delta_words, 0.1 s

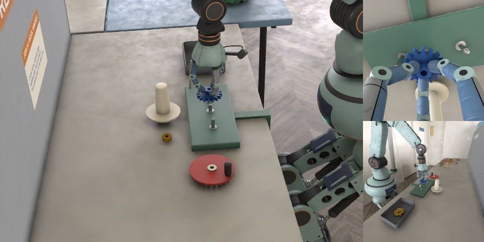R 37 905 1431, -1 100 0, -62 0 -78, 17, tips 0 -15 146, 14 8 146, -16 9 146. Base. Camera 1004, -3 58 82, 100 5 0

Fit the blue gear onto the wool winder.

R right 2 down 15 near 2 tipaway 0 close 15t500512494i484491491m517490491 B500500500
